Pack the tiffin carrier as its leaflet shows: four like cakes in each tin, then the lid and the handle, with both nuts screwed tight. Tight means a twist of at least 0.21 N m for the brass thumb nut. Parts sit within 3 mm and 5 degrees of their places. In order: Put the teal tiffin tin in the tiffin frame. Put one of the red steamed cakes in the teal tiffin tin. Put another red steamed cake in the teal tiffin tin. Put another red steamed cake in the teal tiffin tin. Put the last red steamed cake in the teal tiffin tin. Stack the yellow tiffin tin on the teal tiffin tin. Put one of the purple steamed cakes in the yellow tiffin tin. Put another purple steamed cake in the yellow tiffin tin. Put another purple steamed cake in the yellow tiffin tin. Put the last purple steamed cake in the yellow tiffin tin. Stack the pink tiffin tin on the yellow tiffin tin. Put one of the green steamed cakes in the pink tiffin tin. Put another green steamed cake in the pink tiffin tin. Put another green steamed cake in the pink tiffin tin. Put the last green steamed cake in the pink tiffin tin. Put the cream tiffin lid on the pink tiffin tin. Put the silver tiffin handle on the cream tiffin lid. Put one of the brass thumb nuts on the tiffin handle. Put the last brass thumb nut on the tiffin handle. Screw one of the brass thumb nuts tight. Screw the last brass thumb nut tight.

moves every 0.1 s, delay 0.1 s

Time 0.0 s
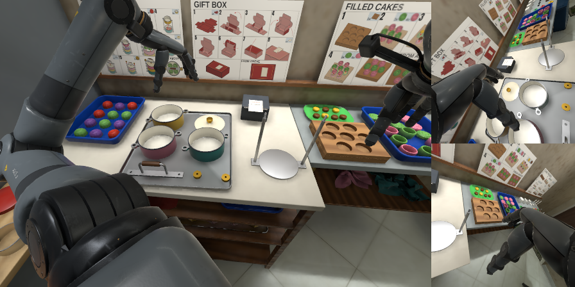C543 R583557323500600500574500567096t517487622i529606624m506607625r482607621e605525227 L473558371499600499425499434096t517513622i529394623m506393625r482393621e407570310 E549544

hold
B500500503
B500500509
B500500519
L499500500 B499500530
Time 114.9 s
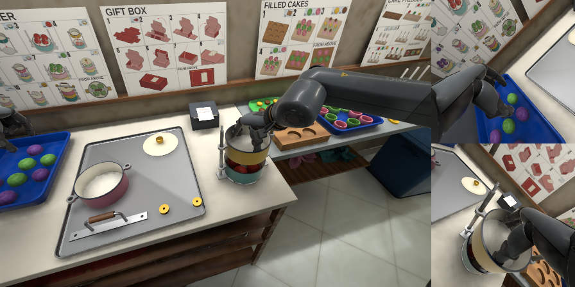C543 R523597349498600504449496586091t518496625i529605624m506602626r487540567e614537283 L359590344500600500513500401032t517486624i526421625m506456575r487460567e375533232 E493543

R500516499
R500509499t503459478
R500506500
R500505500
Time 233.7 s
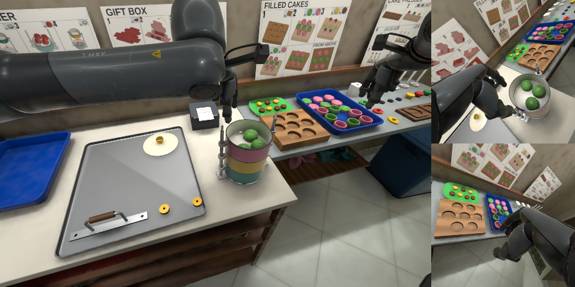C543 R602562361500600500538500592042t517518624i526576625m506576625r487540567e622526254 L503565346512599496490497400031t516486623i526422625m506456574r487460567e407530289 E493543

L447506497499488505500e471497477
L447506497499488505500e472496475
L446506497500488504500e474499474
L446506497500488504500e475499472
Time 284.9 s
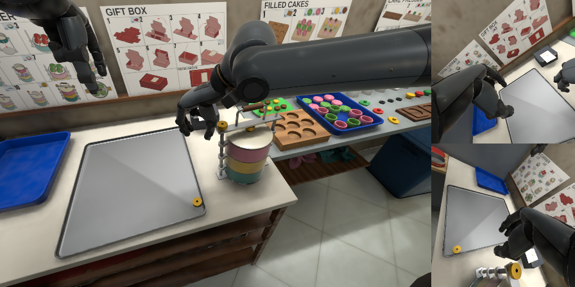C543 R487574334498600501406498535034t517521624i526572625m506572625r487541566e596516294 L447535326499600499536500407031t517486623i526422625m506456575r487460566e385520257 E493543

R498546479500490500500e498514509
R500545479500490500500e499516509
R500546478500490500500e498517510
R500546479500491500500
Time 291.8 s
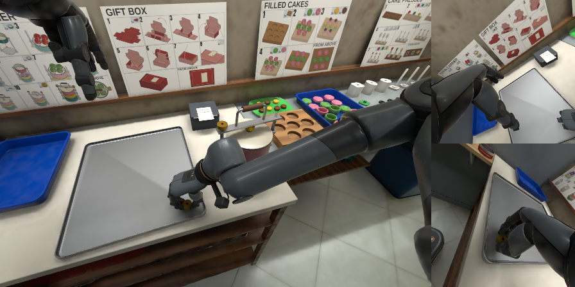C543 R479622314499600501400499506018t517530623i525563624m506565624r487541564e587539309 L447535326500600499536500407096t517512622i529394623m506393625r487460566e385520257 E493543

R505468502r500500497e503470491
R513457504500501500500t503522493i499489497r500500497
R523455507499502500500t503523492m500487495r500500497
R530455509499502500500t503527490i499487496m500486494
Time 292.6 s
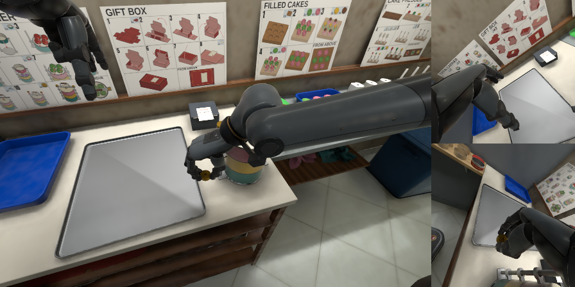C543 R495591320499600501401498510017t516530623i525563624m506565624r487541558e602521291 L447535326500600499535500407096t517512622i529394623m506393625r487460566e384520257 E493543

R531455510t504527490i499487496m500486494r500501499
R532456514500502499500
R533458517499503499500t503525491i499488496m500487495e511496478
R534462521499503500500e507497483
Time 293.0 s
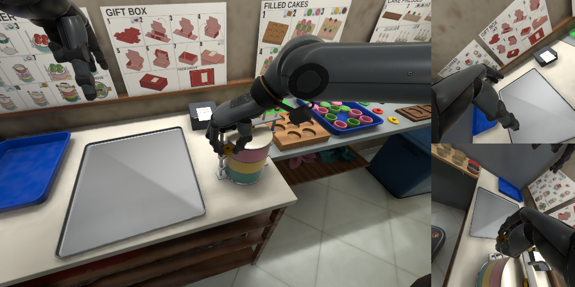C543 R509572324499600502401499514017t517530623i525563625m506564624r486543556e611519278 L447535326500600499535500407096t517512622i529394623m506393625r487460566e385520257 E493543

R535465526499503500500t503524492i499489496
R535469531500504499500t503523492m500488495
R535474535500504499500
R535478538500504499500
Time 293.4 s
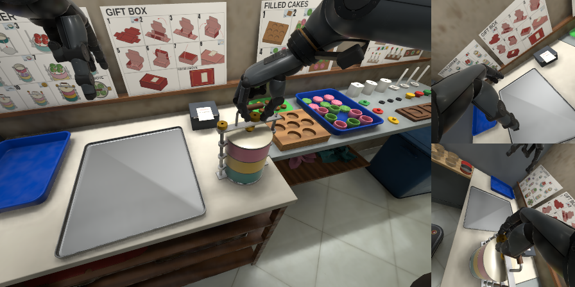C543 R525555337499600501402499520018t517530623i525563624m506565624r486543556e613519273 L447534326500600499536500407096t517512622i529394623m506393625r487460566e385520257 E493543

R534482540500504499500
R531497537500506499500t503524491m500487494
R526516531500509499500
R517534520500510500500e503505499
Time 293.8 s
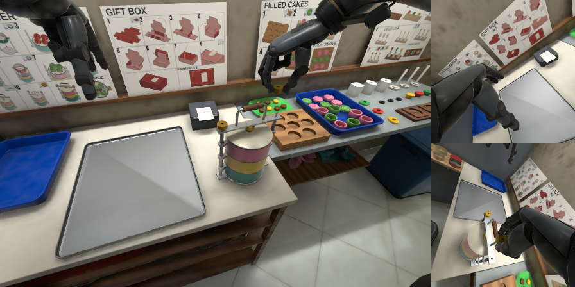C543 R538550352499600501403499526017t517530623i525563624m506565624r486543556e612519276 L447534326500600499536500407096t517512622i529394623m506393625r487460566e385520257 E493543

R508544508500509500500t503525491i499488496e506506494
R502536500501506500500
R499518498
R499505499
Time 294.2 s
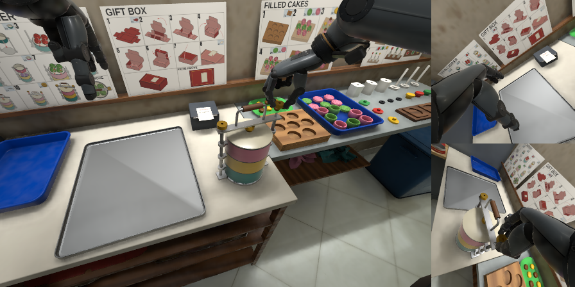C543 R542565357499600500407499538017t517530623i525563624m506564624r486543556e614522275 L447535326500600499536500407096t517512622i529394623m506393625r487460566e384520257 E493543

Rt502517495i499492498m500490497
hold
Rm500490496
Rt502517495
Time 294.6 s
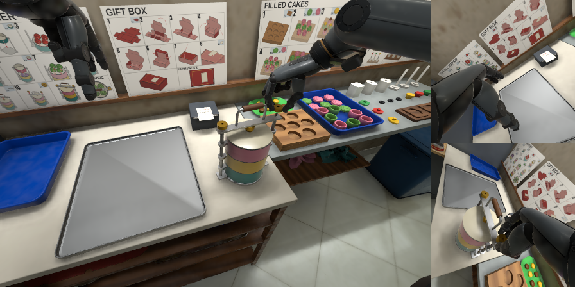C543 R542567357499600501408499538018t517529623i525563625m506565625r486543556e614522275 L447535326500600499536500407096t517512622i529394623m506393625r487460566e385520257 E493543

hold
Lt500493502i499505501m500502500
L507500502501497500500t500486502i499511501m500507500
L516501505501492500500t500483502i499515501m500512500
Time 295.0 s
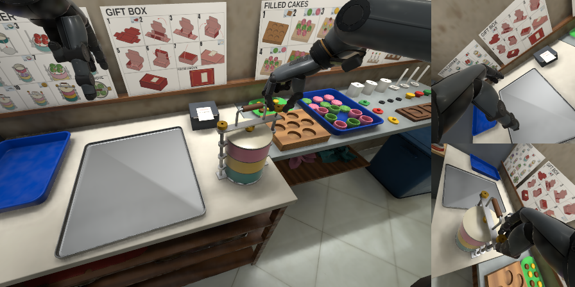C543 R542567357499600501408499538018t517529623i525563625m506564625r486543556e614522275 L447535326500600499536500407096t517511622i529395624m506394625r487460566e385520257 E493543

L521502506500490500500t500487500i499513500m500512500e517488521
L523502507499490500500t500490500i499512500m500512500e519483517
L522502506500490500500t500488500i499512500m500512500e520483516
L522503505500489500500t500485500i499512500m500512500e521483515
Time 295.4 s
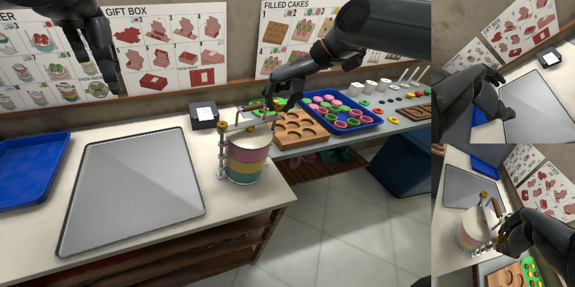C543 R542567357499600501408499538018t517529623i525563625m506564625r486543556e614522275 L455535329499600499548500412066t517493624i527413625m506408625r487460566e391516265 E493543

L521505506500489500500t500488500i499512500m500512500e522483514
L522505506500490500500t500496500i500505500m500512500e523483512
L522506506500490500500t500498500i500504500m500505500e524483510
L522506506500489500500t500498500i500502500m500505500e526482509
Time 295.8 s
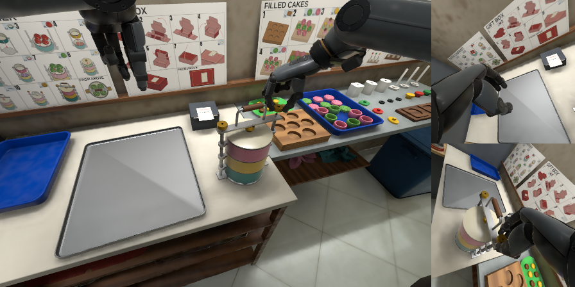C543 R542567357499600501408499538018t517529623i525563625m506564625r486543556e614522275 L465537332499600499561500421037t517479624i526427625m506424625r487460566e401509271 E493543

L522506506500489500500t500495499i500504499m500502499e527483509
L522507506501490500500t500499500i500501500m500501500e528484508
L522509506501490500500t500496499i500502500m500502500e529485506
L522510506500489500500t501490498i500505499m500505499r500500498e531486506
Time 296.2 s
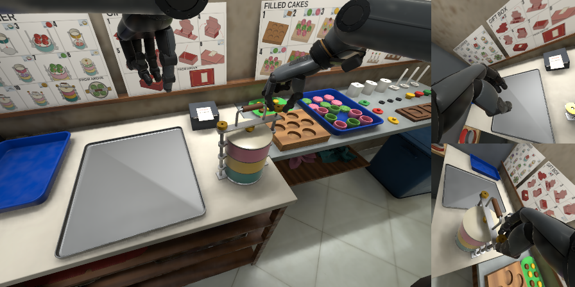C543 R542567357499600501408499538018t517529623i525563625m506564625r486543556e614522275 L474540335499600499574500432031t517476623i526430624m506428624r487460566e413501275 E493543

L522510506500489500500t500501500i500499500m500501500r500500501e532487505
L523511506500490500500r500500501e534489504
L523512506500490500500e535491504
L523513507500489499500e536492504
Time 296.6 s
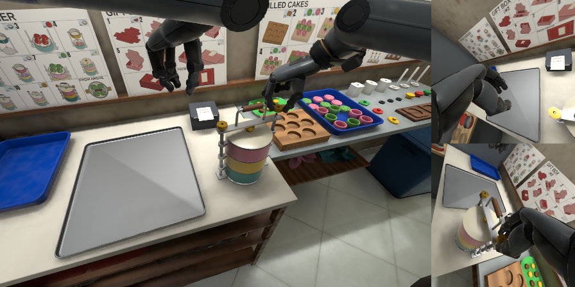C543 R542567357499600501408499538018t517529623i525563625m506564625r486543556e614522275 L484545338499600499584500445028t517474623i526430624m506430624r487460566e427495278 E493543

L523513507500489499500e536494503
L523514506500490500500e537497502
L522514506500490500500e538499501
L521514506500490500500e537501501
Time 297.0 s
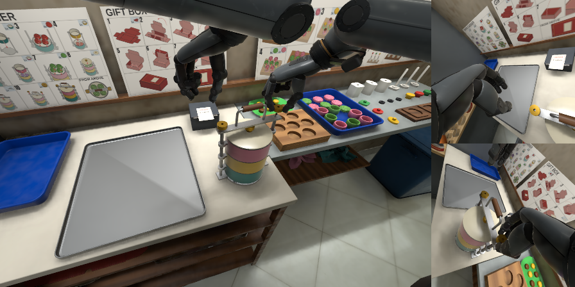C543 R542567357499600501408499538018t517529623i525563625m506564625r486543556e614522275 L494551341499600498592500460031t517477623i526429624m506429624r487460567e443493279 E493543

L519517505501491500500e530506504
L515520504501493500500e522510507
L510523503500494500500e515511508
L508524502500496499500
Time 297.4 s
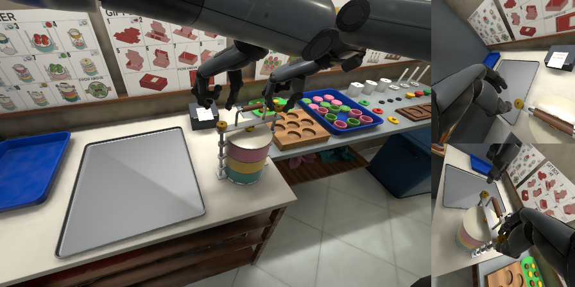C543 R542567357499600501408499538018t517529623i525563625m506564625r486543556e614522275 L502558343499600498596501473031t517477623i526429624m506429624r487460567e456496281 E493543

L505517501
L501506500500499500500
hold
hold
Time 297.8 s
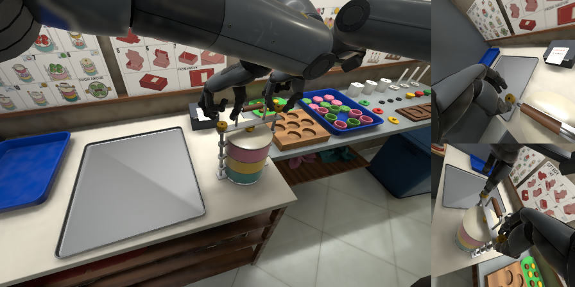C543 R542567357499600501408499538018t517529623i525563625m506564625r486543556e614522275 L504565344499600498597500477031t517477623i526429624m506429624r487460567e459499283 E493543

R500502501501500500500 L500503500
R500505502502500501500 L500506501
R500505501 L500508500
R500504500 L500508500
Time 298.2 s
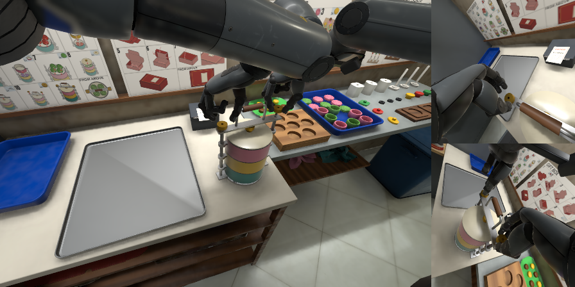C543 R542568358499600503408498538018t517529623i525563625m506564625r486543556e614522275 L504567344499600498597500477031t517477623i526429624m506429624r487460567e460499284 E493543

R500503499 L499508500
R500504499 L499508500
R500505500 L500507500
R500505500 L500507500
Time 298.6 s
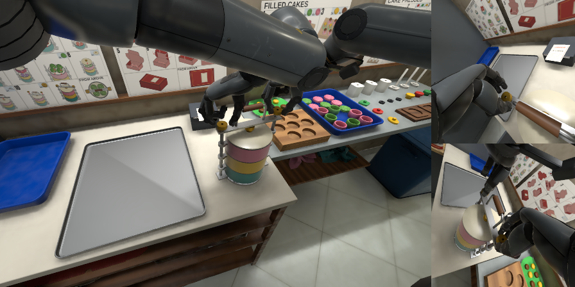C543 R542570358498600503408497538018t517529623i525563625m506564625r486543556e615523275 L504571344499600498597500477031t517477623i526429624m506429624r487460567e460501285 E493543

hold
R500501500t501518494
Rt501517495
hold
